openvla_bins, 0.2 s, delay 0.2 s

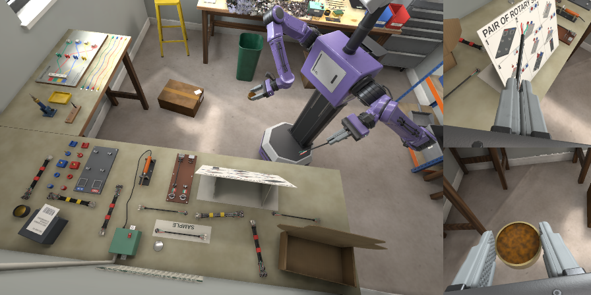R 194 -327 1266, -85 28 45, -3 -88 47, 52. L 446 -28 835, -79 53 32, -38 -82 43, 5. Base. Camera 1057, 6 -47 -88

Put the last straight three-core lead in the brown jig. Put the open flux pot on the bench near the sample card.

128 128 128 128 128 128 115 129 128 128 128 128 128 0 120 128 118
